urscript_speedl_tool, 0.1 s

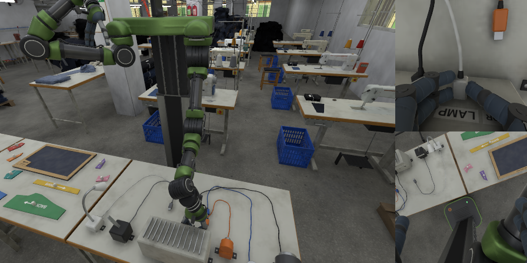R -476 117 947, -7 96 -28, -85 8 51, 126, tips 0 -75 146, 12 74 147, -12 74 147. L -33 777 405, -13 99 -4, 94 11 -33, 11, tips 0 13 143, 12 -15 146, -12 -15 146. Base. Camera 1646, -1 56 83, 100 2 0

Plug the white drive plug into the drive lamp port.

speedl(in_tool([0.009, -0.004, 0.005, 0.00, 0.00, 0.00]), a=5) # right
rq_move(0) # right
set_thumb([0.000, 0.000, 0.000]) # right
set_index([0.000, 0.000, 0.000]) # right
set_middle([0.000, 0.000, 0.000]) # right
speedl(in_tool([0.014, -0.001, 0.004, 0.00, 0.00, 0.00]), a=5) # left
rq_move(255) # left
set_thumb([0.000, 0.115, 0.081]) # left
set_index([0.000, -0.108, 0.060]) # left
set_middle([0.000, -0.102, 0.060]) # left
set_base([0.005, 0.000, -0.01])
